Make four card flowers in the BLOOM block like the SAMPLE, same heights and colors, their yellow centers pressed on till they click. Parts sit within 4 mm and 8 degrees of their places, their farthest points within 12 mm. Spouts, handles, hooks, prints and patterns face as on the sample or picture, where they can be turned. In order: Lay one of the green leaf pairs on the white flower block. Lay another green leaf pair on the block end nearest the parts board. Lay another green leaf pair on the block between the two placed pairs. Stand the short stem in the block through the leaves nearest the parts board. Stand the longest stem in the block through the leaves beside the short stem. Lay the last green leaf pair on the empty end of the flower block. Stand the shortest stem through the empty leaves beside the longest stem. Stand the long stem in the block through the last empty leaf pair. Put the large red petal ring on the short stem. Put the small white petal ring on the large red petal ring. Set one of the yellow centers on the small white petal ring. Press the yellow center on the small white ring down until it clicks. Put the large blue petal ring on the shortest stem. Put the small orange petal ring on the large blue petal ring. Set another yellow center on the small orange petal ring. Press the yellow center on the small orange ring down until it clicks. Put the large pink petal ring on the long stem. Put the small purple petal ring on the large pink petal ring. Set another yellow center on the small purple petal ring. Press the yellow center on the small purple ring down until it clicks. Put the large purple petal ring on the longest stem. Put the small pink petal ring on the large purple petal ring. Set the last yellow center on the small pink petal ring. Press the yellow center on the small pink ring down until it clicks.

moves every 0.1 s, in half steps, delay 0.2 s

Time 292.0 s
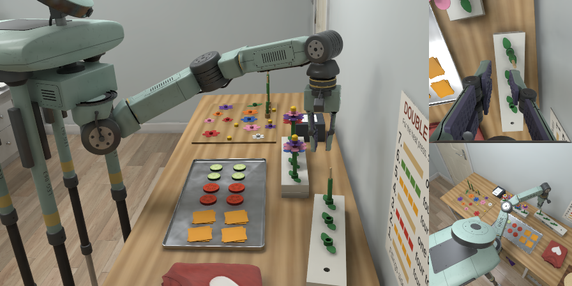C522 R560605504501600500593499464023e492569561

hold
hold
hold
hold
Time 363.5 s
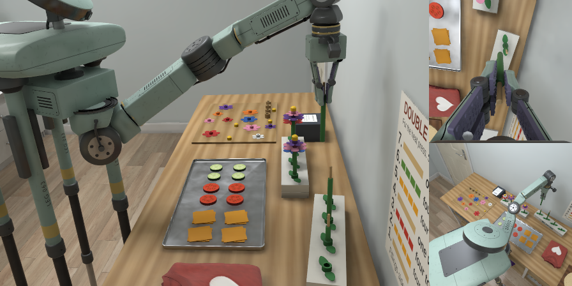C522 R562578499500600500600500500009e490558535

B501493486
B501494487
B501495489
B501496491
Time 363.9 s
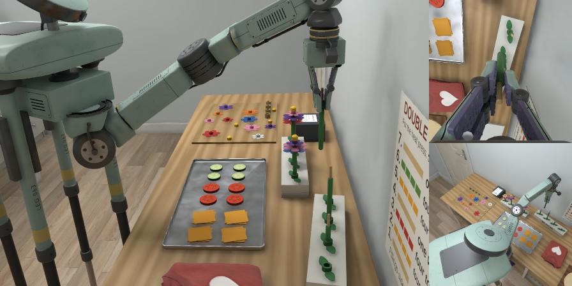C522 R559578488500600500600500496009e488558527

B500496492
B500497493
B500498495
B500499497
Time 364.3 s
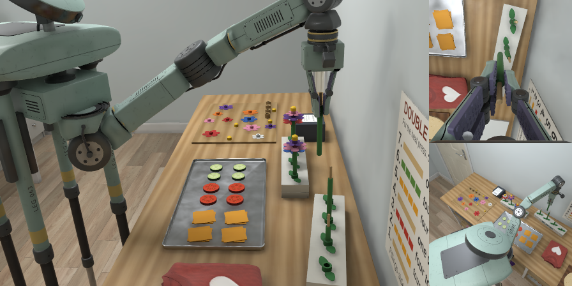C522 R556578482500600500600500493009e487558523

hold
B500499500
hold
B501499498
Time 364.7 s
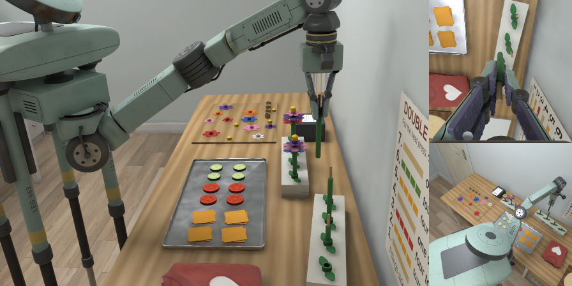C522 R555578480500600500600500492009e486558522

hold
B500499497
B500498496
B500497495
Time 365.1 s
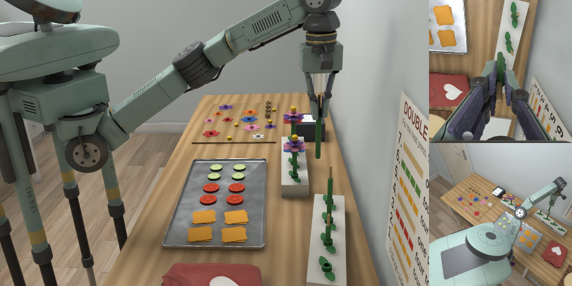C522 R555578479500600500600500492009e486558521

B500497495
B500498495
B501498494
B501497493
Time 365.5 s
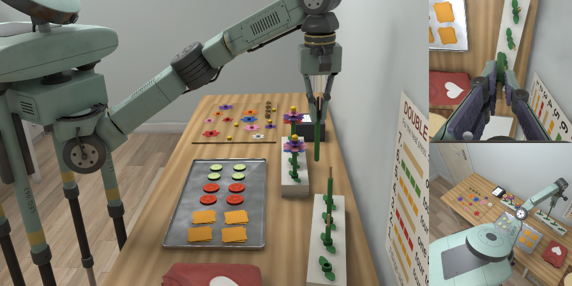C522 R553578475500600500600500491009e485558518

B500496493
B500496492
B501496492
B501496492
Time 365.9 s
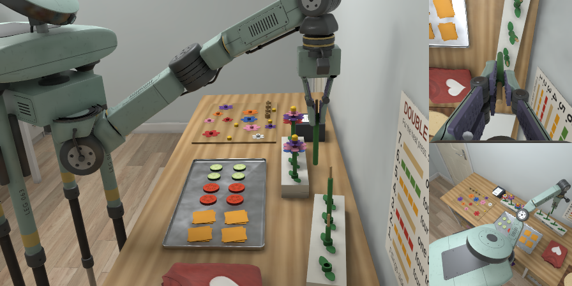C522 R551578470500600500599500489009e483558514

B500496492
B500496491
B501496491
B501496491
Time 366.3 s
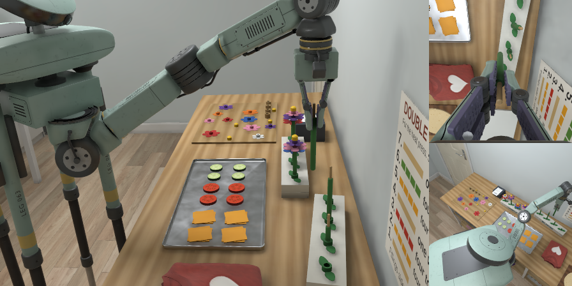C522 R548578464500600500599500486009e482558509

B501496491
B500496491
B500496491
B500496491
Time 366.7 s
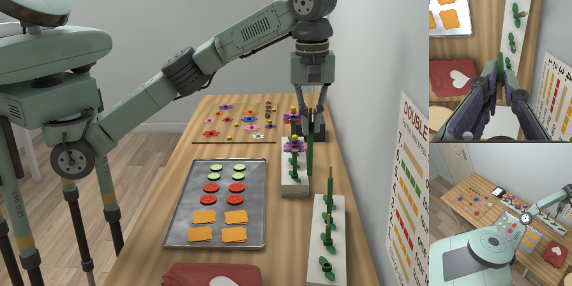C522 R545578457500600500599500483009e480558505

B501496492
B501495492
B501496492
B500496492
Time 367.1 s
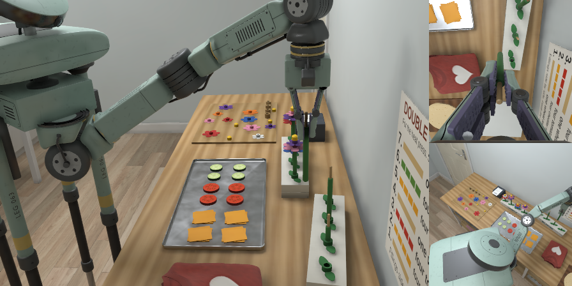C522 R542578451500600500598500481009e478558500

B500497492
B500497493
B501497493
B501497494
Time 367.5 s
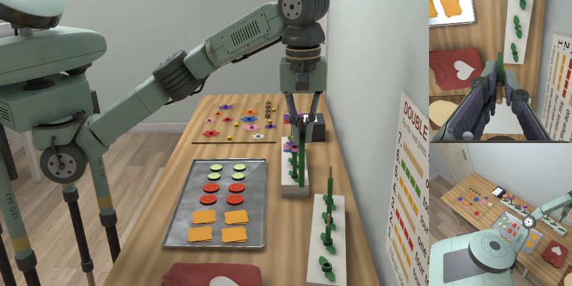C522 R539578446500600500598500479009e476558497

B500497495
B500497495
B500498495
B501498496
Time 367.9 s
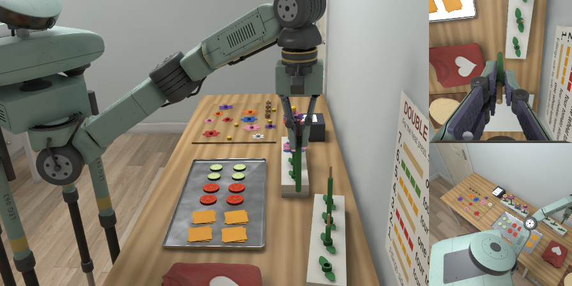C522 R536578442500600500597500477009e474558494

B500499497
B500499498
hold
B500499499
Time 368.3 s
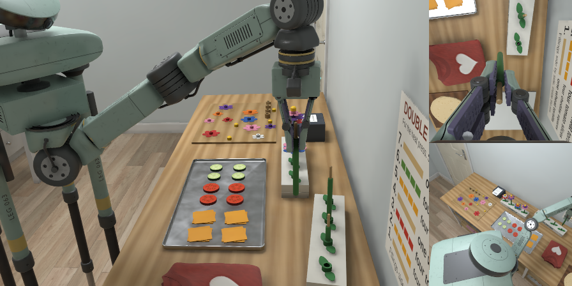C522 R535578439500600500597500476009e473558492

hold
hold
hold
hold
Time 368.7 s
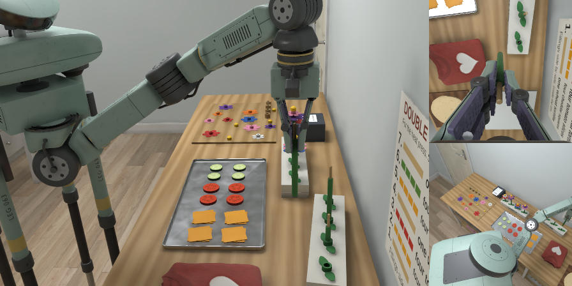C522 R534578439500600500597500476009e473558492

R519518501
R540538503500498500500
R559560504
R565574503500498500500
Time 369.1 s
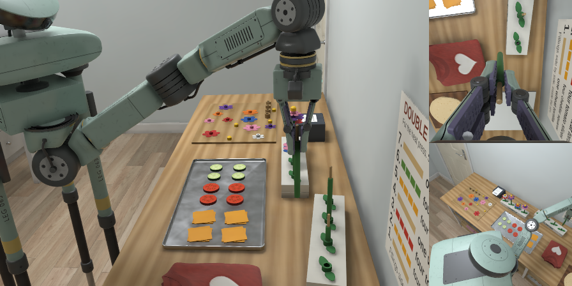C522 R537581439500600500597500476009e474559491

R561584503500496500500
R554588503
R539590501
R528590501
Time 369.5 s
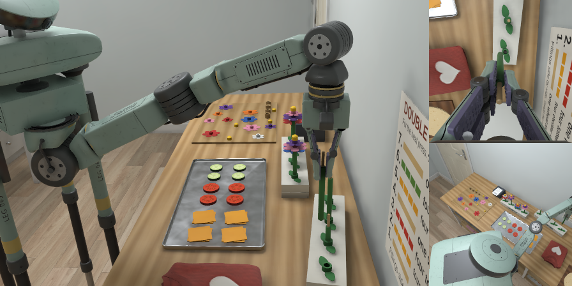C522 R551599440499600500598501478009e478570483

R517574502
R508552502499498498500
R502526499
hold
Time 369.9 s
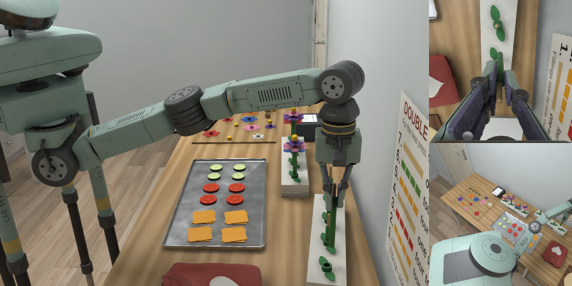C522 R555615440500600500598500479009e482577488

hold
hold
R489500483
R477504467
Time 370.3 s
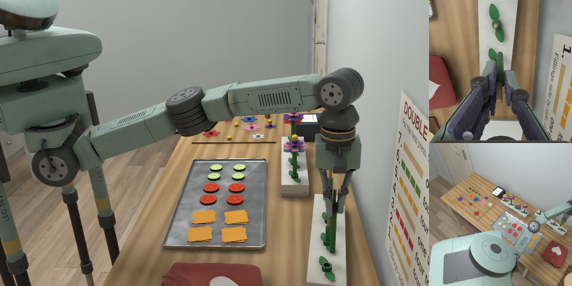C522 R555616440500600500598500479009e482577489

R478510464
R484514475
R491512487
hold
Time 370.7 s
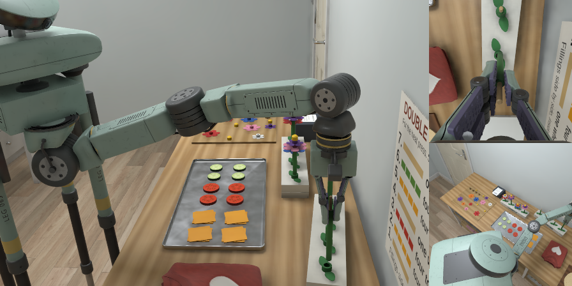C522 R551617434500600500598500479009e482577489

hold
hold
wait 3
R500502500500502500500
R500506500
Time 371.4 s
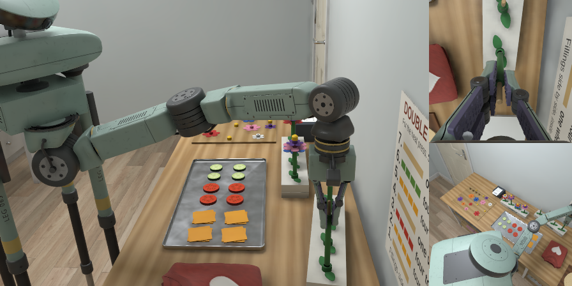C522 R550618433500600500598500479009e482578489

R500510500
R500512500
R502512499
R502510499
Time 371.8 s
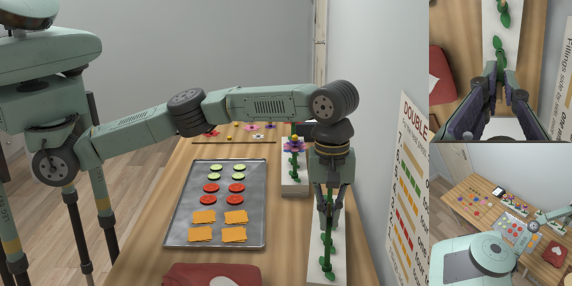C522 R550620433500600500598500478009e482578490

R500510500
R498510501
R500512500
R500512500
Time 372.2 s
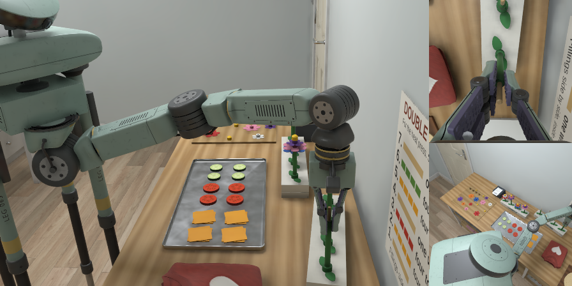C522 R550623433500600500598500478009e483580491

R500512500
R500510500
R500510500
R500512500
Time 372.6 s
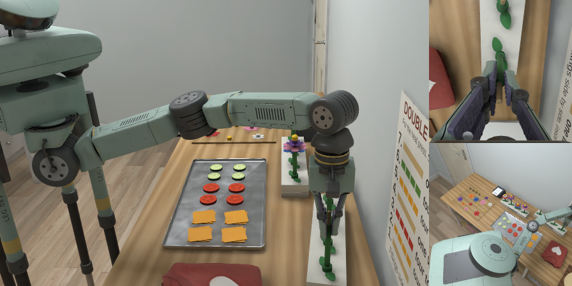C522 R550625433500600500598500478009e483580491

R500512500
R500510500
R500510500
hold
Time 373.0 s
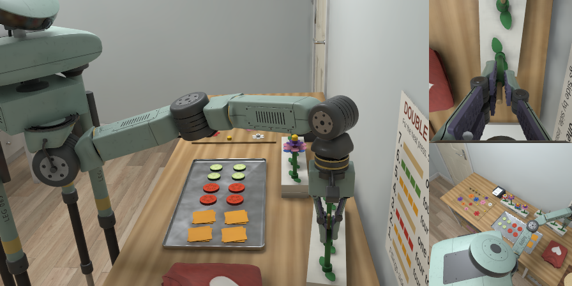C522 R550627433500600500598500478009e483582492

R500502500500500500514
hold
hold
hold
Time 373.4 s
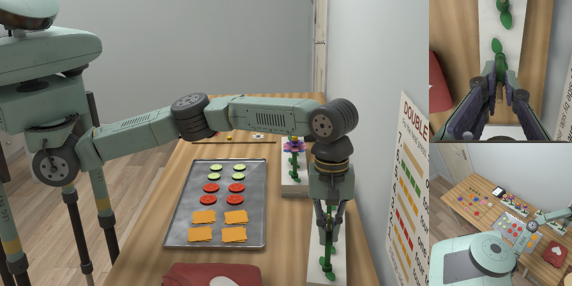C522 R550628433500600500598500478016e484582492

hold
hold
hold
hold
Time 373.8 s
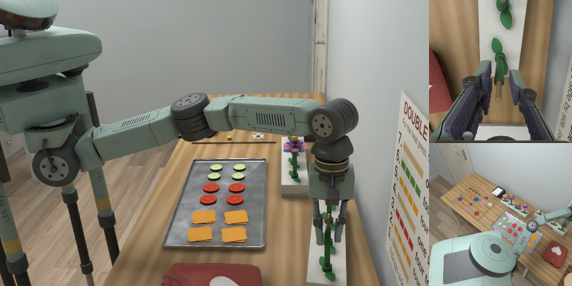C522 R550628433500600500598500478023e484582492

hold
R500470500500500500506
R502440504
R503420519500504500500
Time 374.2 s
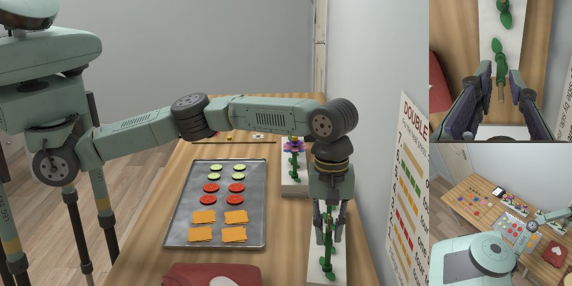C522 R551626433500600500598500478024e483581492

R502426538500510500500
R492468564500516500500
R477516583500522500500
R459544588501526502500
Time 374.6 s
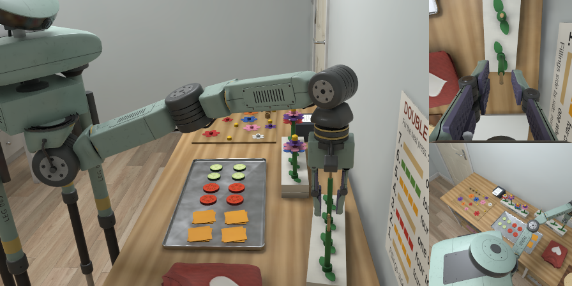C522 R551612439500600500596499473029e482576491

R442550582501528502500
R433550573500528500500
R428550573501528502500
R429550571499526503500
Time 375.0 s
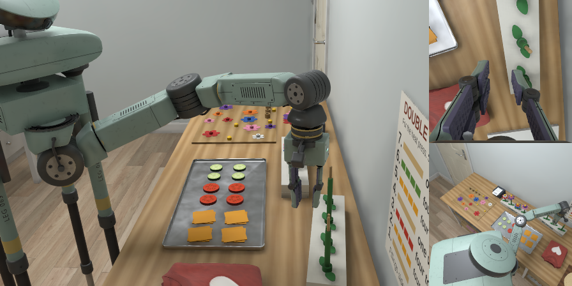C522 R541621456501600500590499456029e480576516

R429550571499526503500
R427550572499528503500
R427550572499528503500
R430548568501526502500
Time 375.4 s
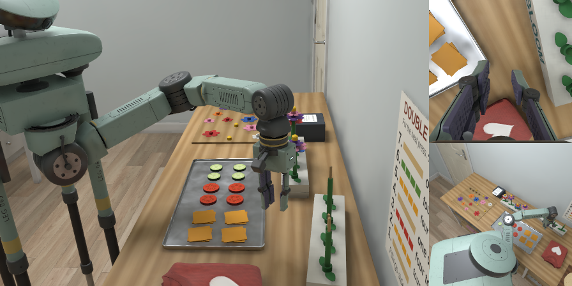C522 R524632473501600500578499437029e469582545

R436544562501524502500
R446536552501520502500
R463526536499512503500
R482514517499506503500
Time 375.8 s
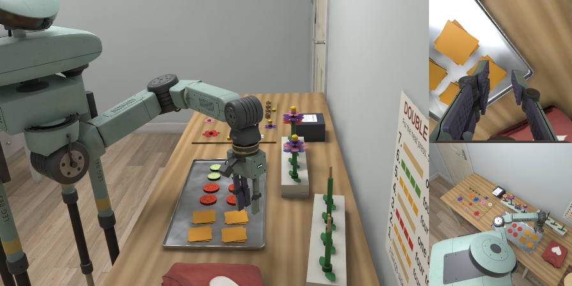C522 R511642487501600500565499424029e458587560

R494504506501502502500
hold
R500500500
hold
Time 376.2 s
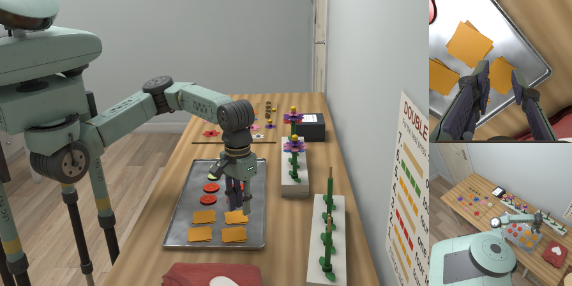C522 R508643489500600500563500423029e456588563

hold
hold
R501500502
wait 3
B500500502
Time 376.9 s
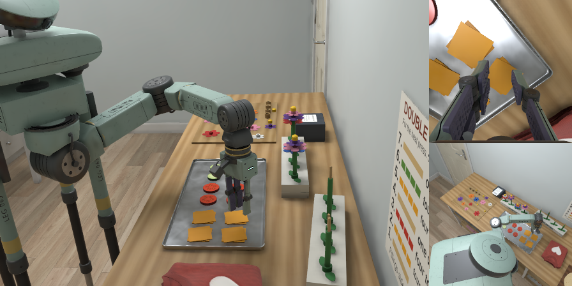C522 R508643489500600500563500423029e456588563

B500502509
B499503518
B499505528
R500500500 B498507538
B498509547
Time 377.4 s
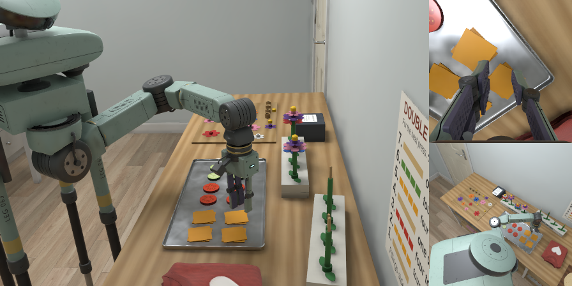C522 R511643495500600500566500425029e455588568

B497510556
B497511562
R500500500 B497512568
B497512571
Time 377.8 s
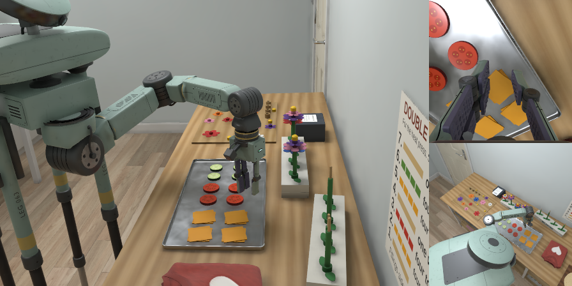C522 R517643517500600500575500434029e453588581

B496513576
B496514578
B496514579
B496514578
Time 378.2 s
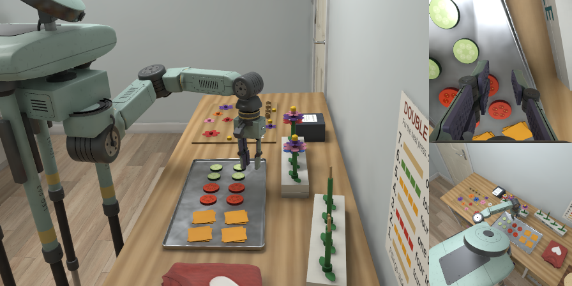C522 R520643556500600500587500451029e445588605

B496514579
B496513576
B497512571
B497512567
